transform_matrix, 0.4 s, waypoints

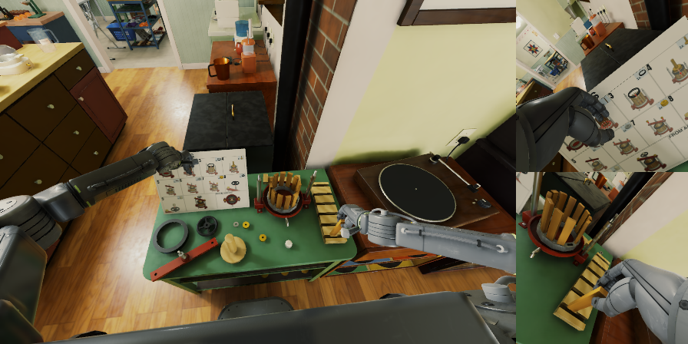R 364 -329 168, -2 0 -100, 99 -10 -2, 5, tips 13 29 104, 20 47 105, 6 47 105, -8 34 53, -18 33 48. L 612 208 227, 1 -5 -100, -100 -6 -1, 20, tips 12 -23 105, 20 -55 106, 5 -56 105, -8 -33 56, -18 -33 50. Base. Head -6 52. Camera 129 -9 789, 62 -6 -78, -10 -99 0
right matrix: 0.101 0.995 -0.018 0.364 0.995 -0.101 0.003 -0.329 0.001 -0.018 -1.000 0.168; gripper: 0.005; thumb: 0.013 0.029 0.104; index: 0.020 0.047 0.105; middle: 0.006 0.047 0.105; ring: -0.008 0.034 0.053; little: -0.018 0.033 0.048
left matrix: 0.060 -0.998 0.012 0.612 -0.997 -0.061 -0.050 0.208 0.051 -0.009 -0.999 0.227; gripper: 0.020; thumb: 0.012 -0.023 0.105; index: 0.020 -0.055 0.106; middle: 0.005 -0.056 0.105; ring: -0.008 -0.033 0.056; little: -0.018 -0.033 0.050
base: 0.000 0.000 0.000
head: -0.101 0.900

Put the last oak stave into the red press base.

right matrix: -0.082 0.995 -0.063 0.364 0.996 0.081 -0.027 -0.329 -0.022 -0.065 -0.998 0.286; gripper: 0.000; thumb: 0.014 0.040 0.100; index: 0.019 0.041 0.103; middle: 0.005 0.042 0.102; ring: -0.008 0.034 0.052; little: -0.018 0.033 0.046
left matrix: 0.060 -0.998 0.012 0.612 -0.997 -0.061 -0.051 0.208 0.051 -0.009 -0.999 0.227; thumb: 0.013 -0.023 0.105; index: 0.020 -0.054 0.106; little: -0.017 -0.033 0.050
